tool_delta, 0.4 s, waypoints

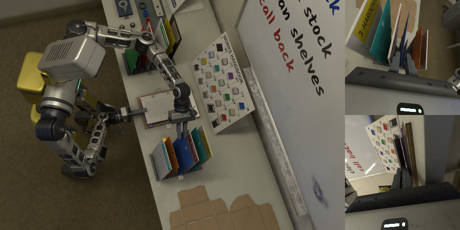R -24 1884 714, 96 5 28, -5 100 -1, 3. L 147 1687 526, 6 68 -73, -94 -21 -27, 15. Base. Camera 1916, 6 94 35, 100 -6 0

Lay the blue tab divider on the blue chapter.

R500499500500500500515 L500500504500501501485 B500500500
